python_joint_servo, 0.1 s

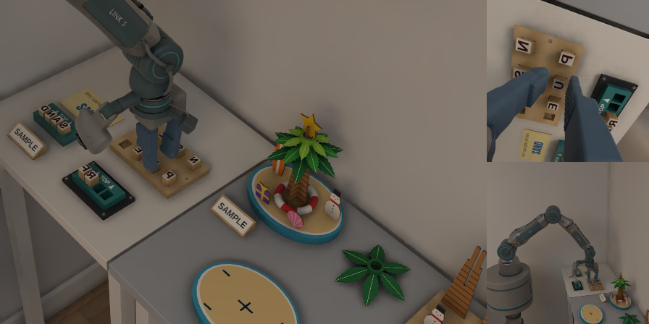R joints 8 49 96 0 34 -97, 607 -84 871, 1 0 -100, -100 3 -1, 29. Torso joints 247. Camera -76 -844 1928, 54 44 -71, 69 -72 9
arm.servo_j([0.146, 0.860, 1.680, 0.005, 0.592, -1.691])
arm.gripper.move(0.029)
torso.move(0.247)

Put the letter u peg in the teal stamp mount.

arm.servo_j([0.147, 0.890, 1.674, 0.005, 0.568, -1.692])
